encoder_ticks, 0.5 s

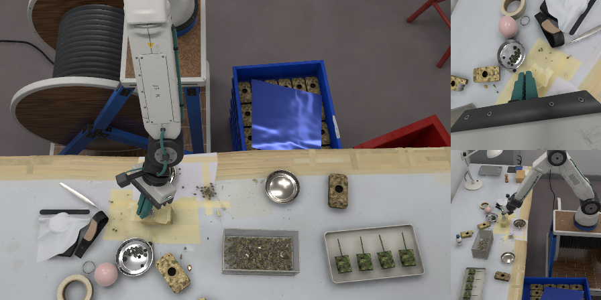R joints 87 30 121 -91 21 -43, 183 -634 84, -34 -48 -81, -68 72 -14, 3. Camera 363 -889 1136, 3 37 -93, 100 -3 2
3042,2392,3420,1010,2288,1564,3

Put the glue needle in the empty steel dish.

3047,2370,3415,1076,2286,1489,0
